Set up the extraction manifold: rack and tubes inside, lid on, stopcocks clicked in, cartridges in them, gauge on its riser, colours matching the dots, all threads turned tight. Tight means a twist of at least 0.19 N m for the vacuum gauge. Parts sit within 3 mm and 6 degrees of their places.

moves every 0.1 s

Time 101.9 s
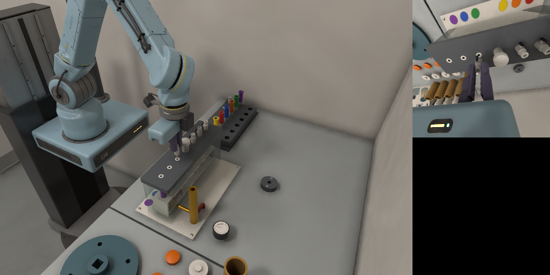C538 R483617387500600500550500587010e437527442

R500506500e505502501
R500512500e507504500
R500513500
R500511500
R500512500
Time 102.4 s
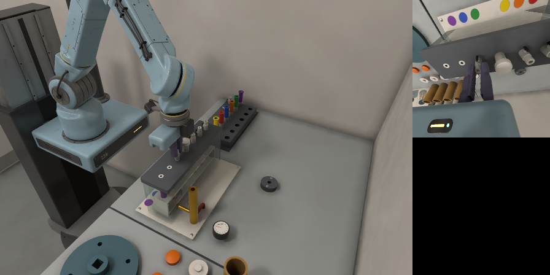C538 R483622387501600500550500587010e439529442

R500512500
R500513500
R500512500
R500505500
R500498500
R500497500
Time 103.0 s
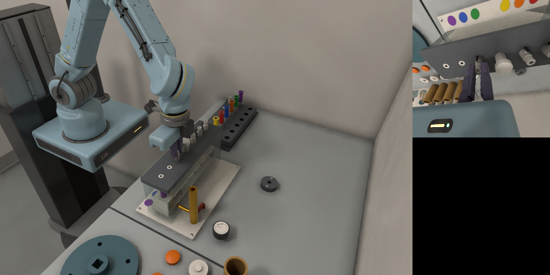C538 R483622387500600500550500587010e439529442

R500497500
hold
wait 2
R500500500
R500501500501500499510
R500501500501500500507
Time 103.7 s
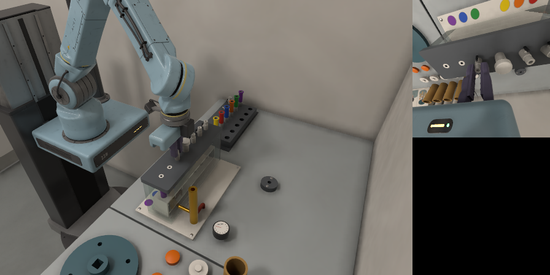C538 R483622387501600500550500587014e439529441

R500500500500500500500
hold
R499499500
R500494501
R501486503500498500500
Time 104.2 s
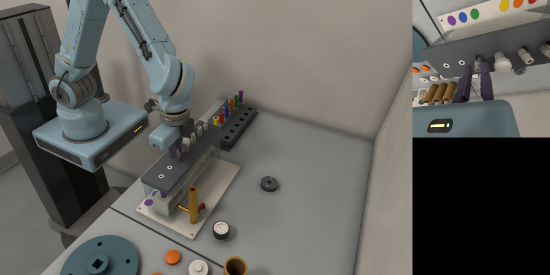C538 R483620387501600500550500587017e438528442

R504476509500490500500
R506471518500482500500
R511482532500478500500
R515499544500477500500
R518509550500477500500
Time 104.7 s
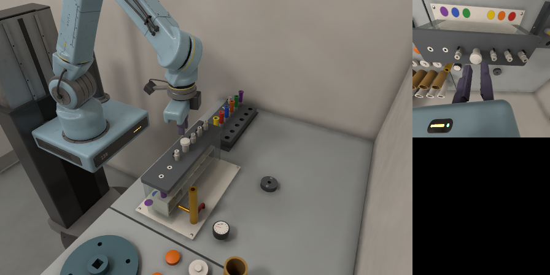C538 R488611401501600500520500598017e432524448

R517511550500478500500
R517512549500479500500
R517512550500479500500
R517512550500479500500
R517512550500479500500
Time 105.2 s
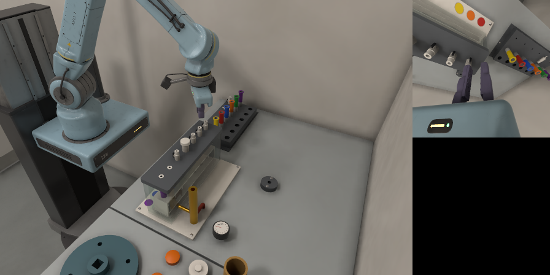C538 R498618428501600500478500598017e434524455

R518512550500479500500e512504516
R517512550500480500500e513506517
R517512549500480500500
R517512549500479500500
R517512550500479500500
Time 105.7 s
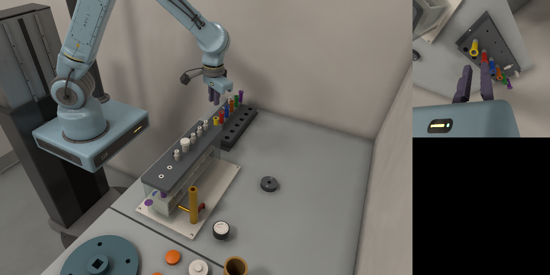C538 R508625456500600499442501581017e441528463

R517512550501479500500
R517512550501479500500
R518512549500479500500
R517512550500479500500
R517513550500479500500
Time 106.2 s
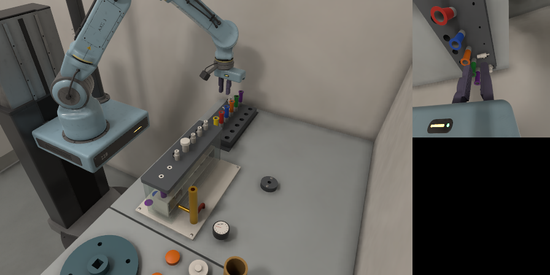C538 R518631483500600500414500551017e452535472

R516517546500479499500
R514522539501479499500
R509526526501482500500
R504525512500486500500e514514508
R501515503
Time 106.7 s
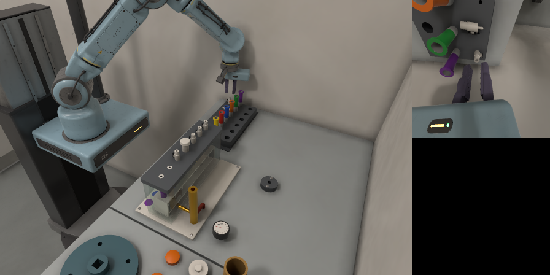C538 R524643501500600500402500518017e462545479

R500504500500498499500
hold
R500500500
hold
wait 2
R500507500
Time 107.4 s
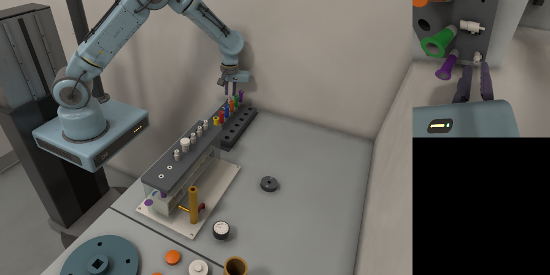C538 R525644501501600500401501516017e463545480

R501513500
R502513499
R502509499
R502504500
R501502500
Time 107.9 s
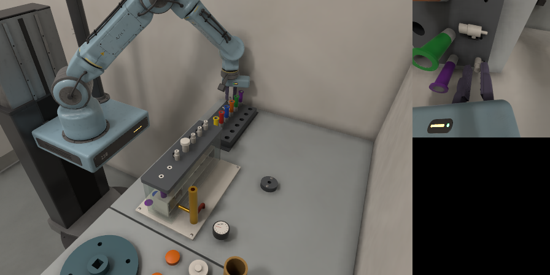C538 R525650501501600500401501516017e465548480

hold
R500500500500500501483
hold
hold
hold
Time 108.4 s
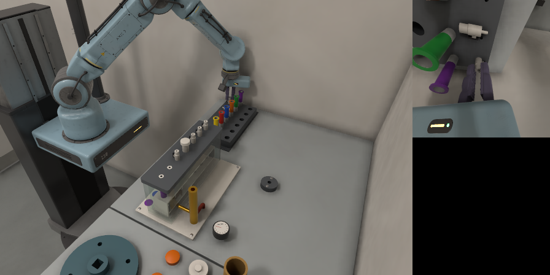C538 R525650501500600500401500516010e466548480

hold
hold
hold
hold
R500485499
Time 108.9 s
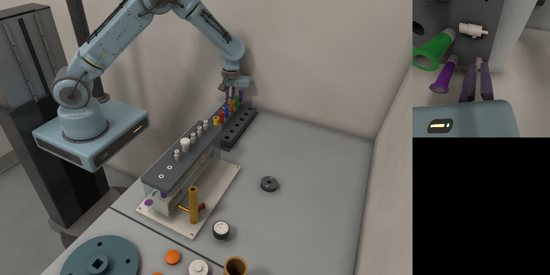C538 R525649501500600500401500516009e466548480

R499468497
R495457489
R492457479
R488464467
R485474459
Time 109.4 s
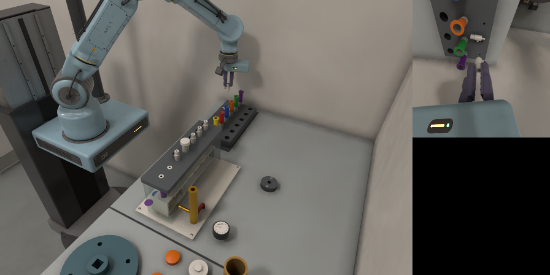C538 R522630492500600500401500516009e455537473

R483483454
R482488452500500500500
R481490451
R481490451
R482490451
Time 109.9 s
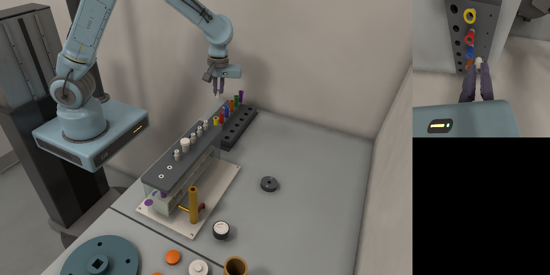C538 R510622463500600500401500516009e443528461

R482490451
R481490450e481491487
R481490450
R482490451
R482490450
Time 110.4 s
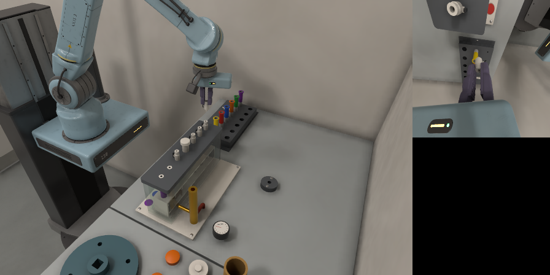C538 R500616436500600500401500516009e433524452

R481490451500501500500
R482490451
R481490450
R481490451
R482491451
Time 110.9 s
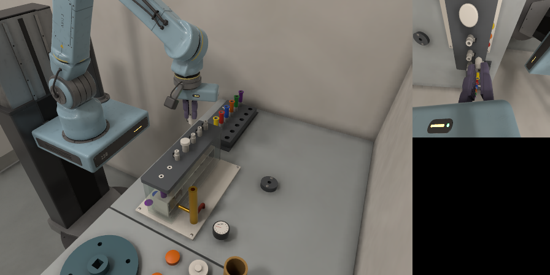C538 R490611411500600500401500517009e426522445

R482491451
R482491451
R482492452
R483503455
R485515462
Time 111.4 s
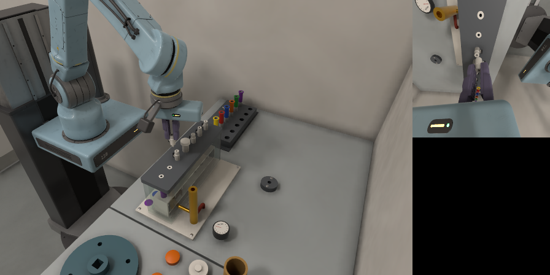C538 R479609383500600500401500517009e424524435

R491523476
R496524490
R499516498
hold
hold
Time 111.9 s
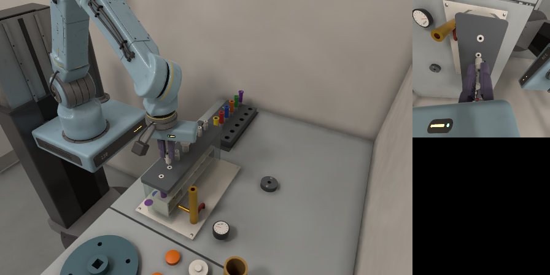C538 R477617379500600500401500517009e427527429

hold
hold
R501506500
R501512500500499501500e508504499
R501513500
R500511500
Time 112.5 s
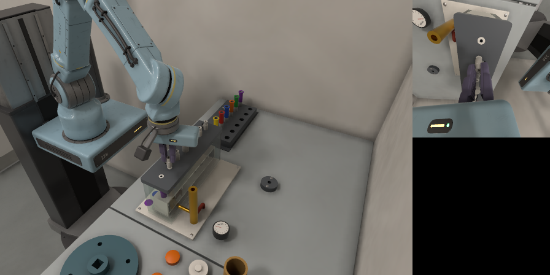C538 R477621379499600500401499516009e429528429

R500511499
R500513500
R500513500
R500511500
R500505500
